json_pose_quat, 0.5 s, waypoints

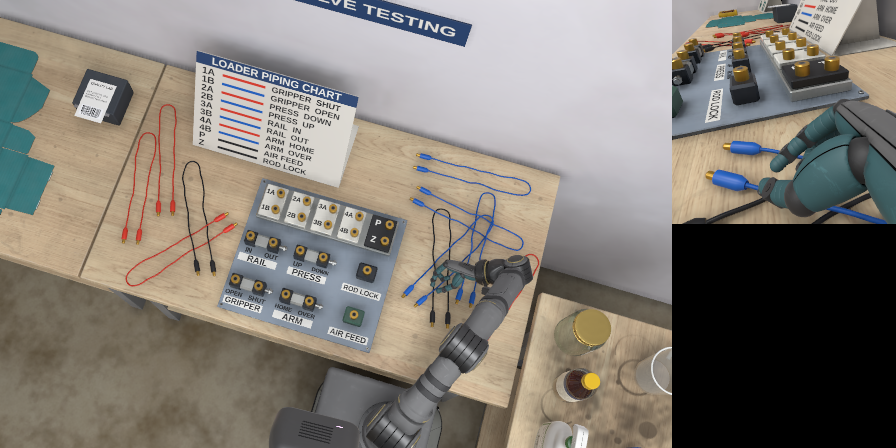R 444 -20 24, -64 43 -64, 55 83 0, 2, tips 13 29 104, 13 50 104, 5 37 62. Base. Camera -38 139 1957, 28 7 -96, 29 -96 2
{"arm": {"position": [0.444, -0.020, 0.024], "rotation": [0.407, -0.261, -0.867, -0.123], "gripper": 0.002, "thumb": [0.013, 0.029, 0.104], "index": [0.013, 0.050, 0.104], "middle": [0.005, 0.037, 0.062]}, "base": [0.000, 0.000, 0.000]}

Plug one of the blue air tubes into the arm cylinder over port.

{"arm": {"position": [0.428, -0.008, 0.000], "rotation": [0.407, -0.261, -0.866, -0.124], "gripper": 0.005, "thumb": [0.012, 0.026, 0.104], "index": [0.013, 0.052, 0.105], "middle": [0.005, 0.037, 0.063]}}
